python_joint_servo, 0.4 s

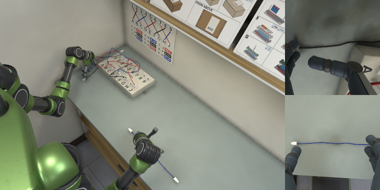R joints 7 1 136 54 -105 100, 491 -155 133, 50 14 -85, 7 -99 -12, 122, tips 0 -70 146, 12 69 147, -12 69 147. L joints 36 27 85 23 -70 151, 616 544 29, 14 1 -99, 98 11 14, 26, tips 0 -27 116, 12 -70 146, -12 -70 146. Torso joints 520. Base. Camera 53 -606 1218, 43 49 -76, 75 -66 0
right.servo_j([0.116, 0.023, 2.382, 0.938, -1.831, 1.754])
right.gripper.move(0.122)
right.move_thumb(0.000, -0.070, 0.146)
right.move_index(0.012, 0.069, 0.147)
right.move_middle(-0.012, 0.069, 0.147)
left.servo_j([0.624, 0.475, 1.488, 0.401, -1.224, 2.637])
left.gripper.move(0.026)
left.move_thumb(0.000, -0.027, 0.116)
left.move_index(0.012, -0.070, 0.146)
left.move_middle(-0.012, -0.070, 0.146)
torso.move(0.520)
base.move(0.000, 0.000, 0.000)

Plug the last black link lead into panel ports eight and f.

right.servo_j([0.112, 0.028, 2.379, 0.935, -1.830, 1.756])
left.servo_j([0.626, 0.449, 1.455, 0.417, -1.166, 2.610])
left.gripper.move(0.013)
left.move_index(0.012, -0.065, 0.149)
left.move_middle(-0.012, -0.065, 0.149)
